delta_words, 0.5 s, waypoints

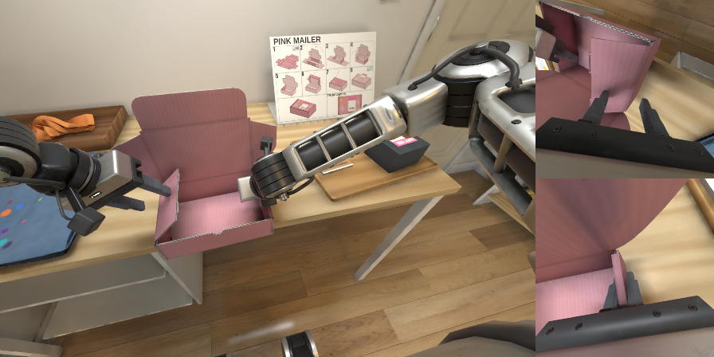R -22 405 348, -16 82 54, 96 0 27, 9. L -233 319 257, 29 87 39, -88 40 -25, 54. Base. Head -13 46. Camera 1229, 0 72 70, 100 0 0

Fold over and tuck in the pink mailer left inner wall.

R left 1 near 1 ccw 1 close 9 L right 5 down 38 away 12 tipaway 5 ccw 3 tipleft 14 open 1 B500500500
